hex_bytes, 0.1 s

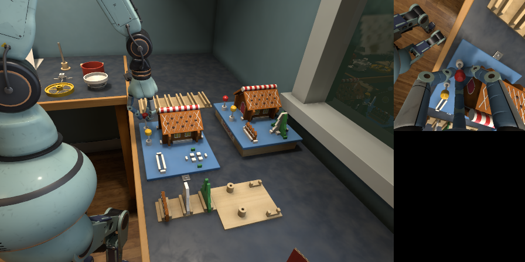R -160 450 706, -1 100 3, 96 0 27, 16, tips 0 -16 146, 16 9 146, -13 7 146. Base. Camera 532, 3 58 81, 100 -5 0

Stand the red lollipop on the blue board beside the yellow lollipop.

8057FE82A800800800FDD800800800800800800800800800800800800
